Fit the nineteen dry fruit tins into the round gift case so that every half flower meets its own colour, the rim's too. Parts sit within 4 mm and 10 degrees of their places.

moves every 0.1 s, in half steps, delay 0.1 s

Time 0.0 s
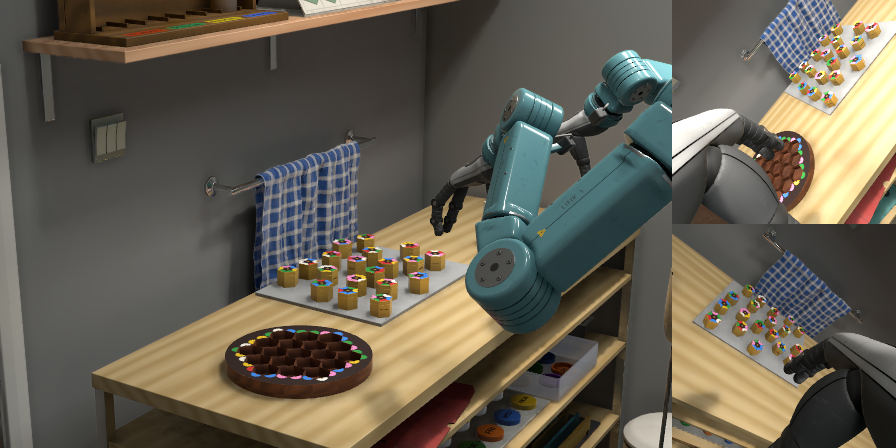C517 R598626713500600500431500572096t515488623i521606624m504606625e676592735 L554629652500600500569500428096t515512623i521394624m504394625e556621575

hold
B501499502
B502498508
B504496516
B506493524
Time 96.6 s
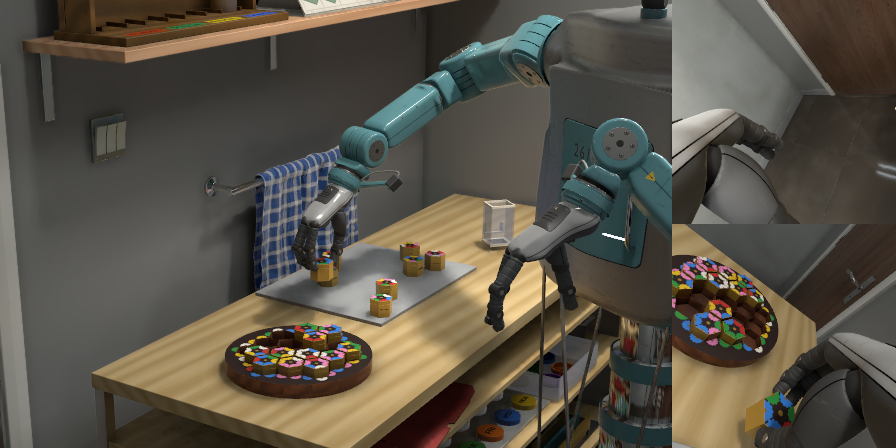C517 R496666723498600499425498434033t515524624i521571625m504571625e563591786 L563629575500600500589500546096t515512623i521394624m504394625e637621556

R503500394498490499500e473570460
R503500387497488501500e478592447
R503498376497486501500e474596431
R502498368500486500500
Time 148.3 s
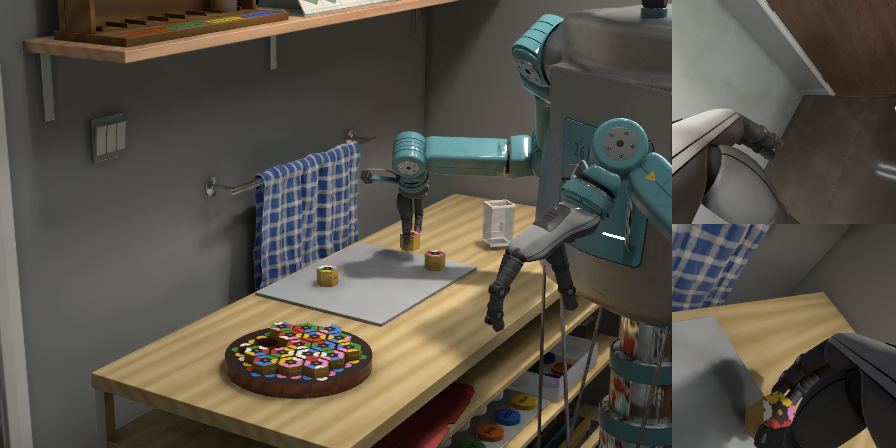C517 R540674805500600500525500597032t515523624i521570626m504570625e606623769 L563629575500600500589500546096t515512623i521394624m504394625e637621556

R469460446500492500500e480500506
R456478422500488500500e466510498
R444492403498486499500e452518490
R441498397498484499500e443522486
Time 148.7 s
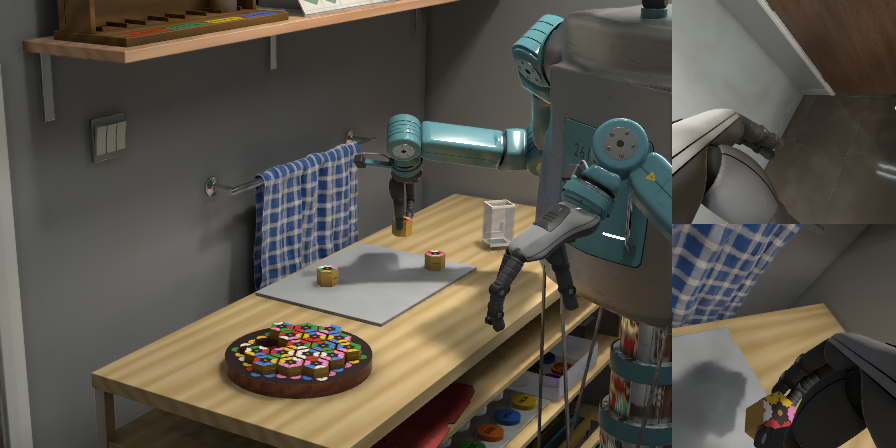C517 R533666792500600500517500598032t515523624i521569625m504570625e600624769 L563629575500600500589500546096t515512623i521394624m504394625e637621556

R446500404500486500500e444520485
R452498417500488500500e446510493
R453498420499488502500e431464538
R448500408497486501500e398424564
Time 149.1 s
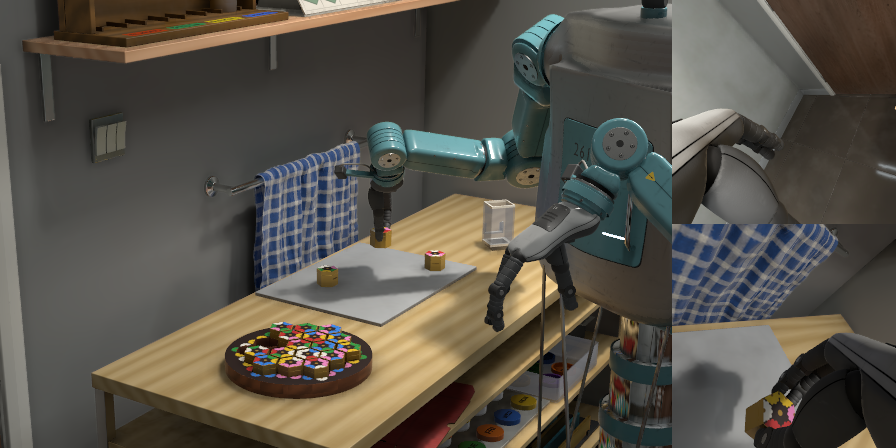C517 R521666773500600500508500600032t515523624i521569625m504570625e587624770 L563629575500600500589500546096t515512623i521394624m504394625e637621556

R445502397498484499500e374420546
R441502392498484499500e368440506
R438500390498484499500e375460476
R440498391497484498500e386474457
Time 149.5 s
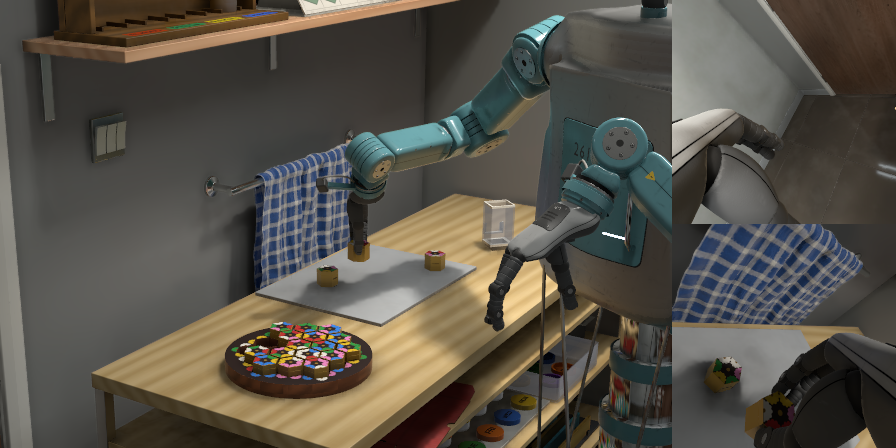C517 R509667751500600501496499600032t515523624i521569625m504570625e560612773 L563629575500600500589500546096t515512623i521394624m504394625e637621557

R439498393497484501500e399482443
R439500393497484501500e411490430
R436498389497484501500e421498417
R437500387497482501500e431504409
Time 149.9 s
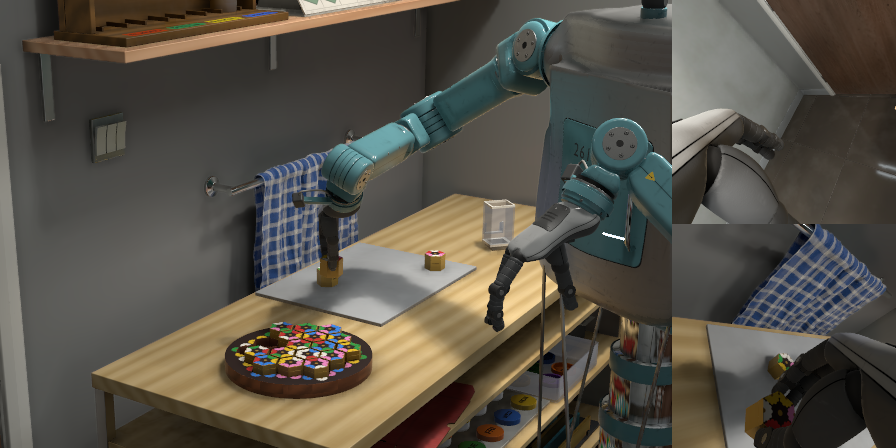C517 R498666731500600501486499599032t515523624i521569625m504570625e544609763 L563629575500600500589500546096t515512623i521394624m504394625e637621556

R436500386498482499500e441506404
R437498387498482499500e453508397
R439498388499482502500e462506393
R444508396499484502500e472502396
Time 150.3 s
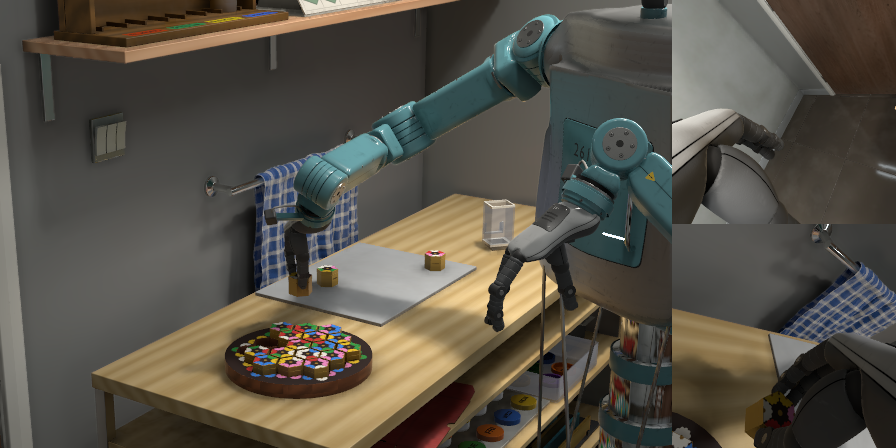C517 R484666708501600500474500596032t515523624i521569625m504570625e531611742 L563629575500600500589500546096t515512623i521394624m504394625e637621556

R448518408499486502500
R461530432499490502500
R476536455499492502500
R489528479
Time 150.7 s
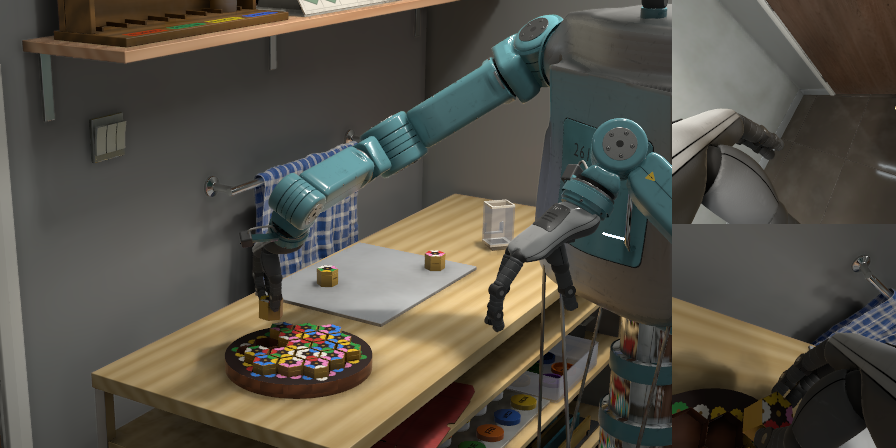C517 R474670688501600500464500593032t515523624i521569625m504570625e527611721 L563629575500600500589500546096t515512623i521394624m504394625e637621556

R497512493
hold
hold
R500510500503502495500
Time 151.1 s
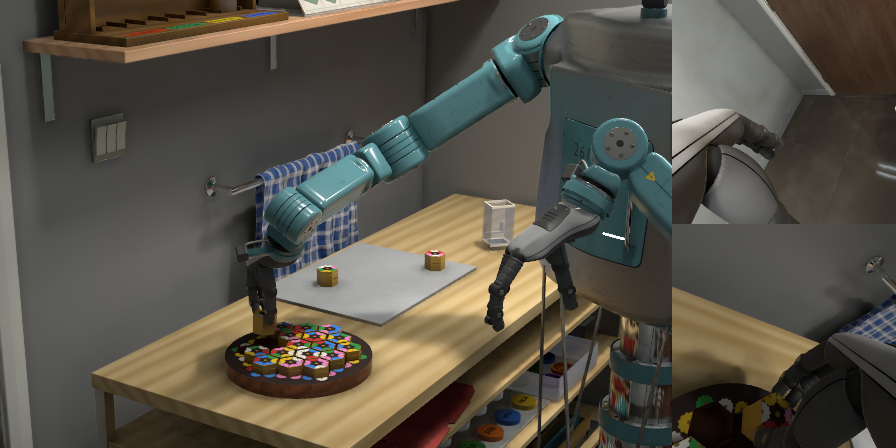C517 R472673686500600500462500593032t515523624i521569625m504570625e527612717 L563629575500600500589500546096t515512623i521394624m504394625e637621556

R500520500509502489500
R500526500
R500530500502500497500
R500530500
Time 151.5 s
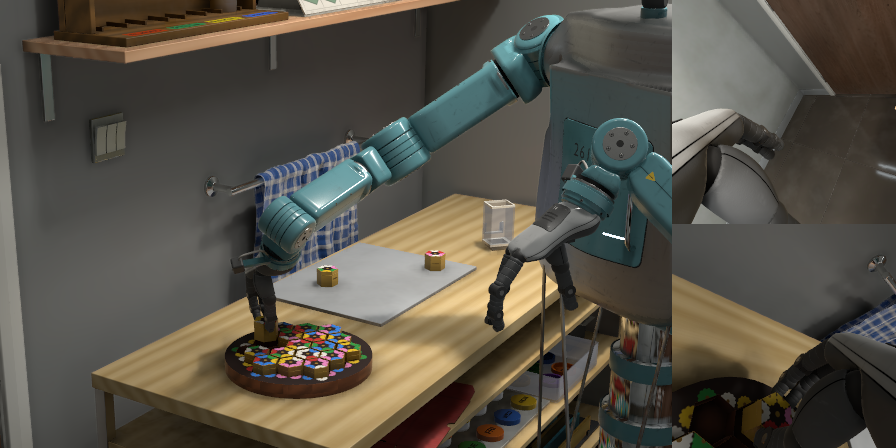C517 R472677686505600504463498593032t515523624i521569625m504570625e527612712 L563629575500600500589500546096t515512623i521394624m504394625e637621556

R500526500t501516497i499490498m501495499
R500518500t500505499i500497499m500499500
R502520501t500500499i500501500m500501501
Rt500499500i500502500m500502501
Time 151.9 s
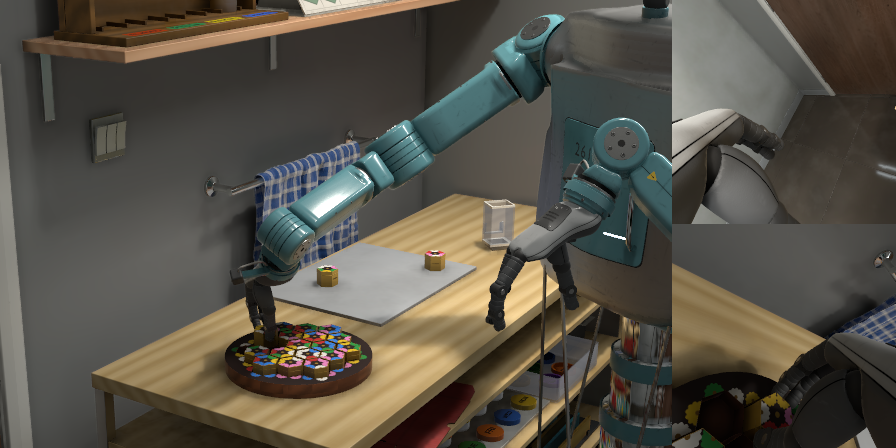C517 R472681686505600505463497593033t515521625i521569625m504570624e528612709 L563629575500600500589500546096t515512623i521394624m504394625e637621557

R503516499i500503500m500504502
R503504499t500499500i500503500m500505502
R502488501t500497500i500506500m500508503
R505468515497492501500m501509503
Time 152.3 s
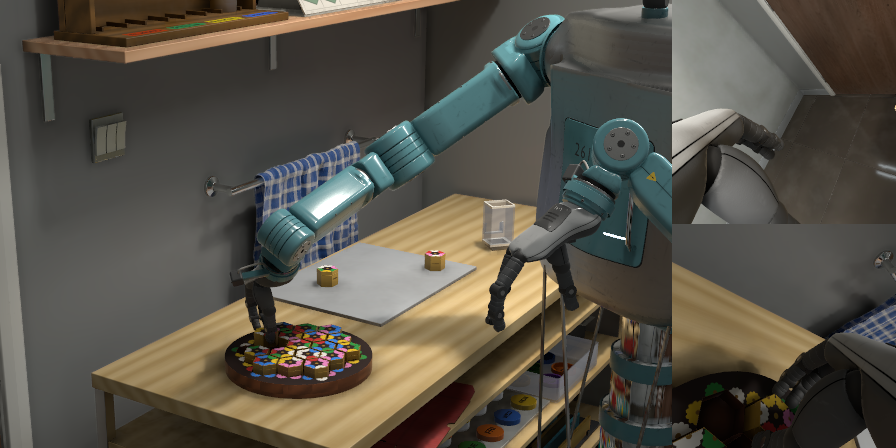C517 R472681686506600505463498593038t515519625i521572625m503571624e528612710 L563629575500600500589500546096t515512623i521394624m504394625e637621556

R510452534497480501500t500498500m501505501
R520456564497464501500m501501500e500488628
R528466589499450502500m500499500e513476657
R536482611499438502500
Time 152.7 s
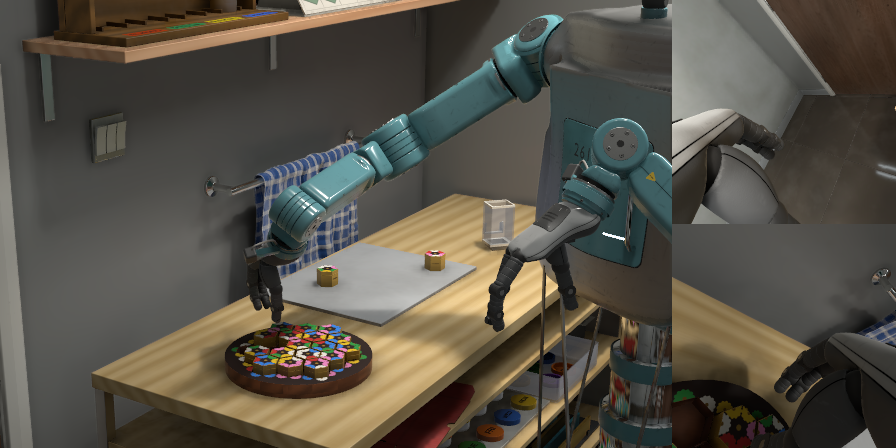C517 R474673693504600504450498587046t515517625i521577625m504578626e528611727 L563629575500600500589500546096t515512623i521394624m504394625e637621556

R539492622497430501500m500499500
R539498624497428498500
R539500624497428498500
R539500624497428501500
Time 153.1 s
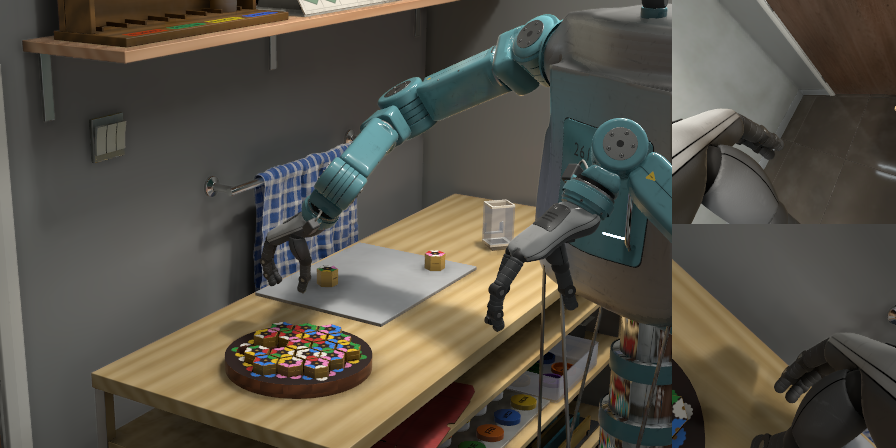C517 R483671721501600504412499547045t515517625i521577625m504577626e541594770 L563629576500600500589500546096t515512623i521394624m504394625e637621556

R539498624497428501500
R538498626496428500500
R535498619497430498500
R528502589497448498500
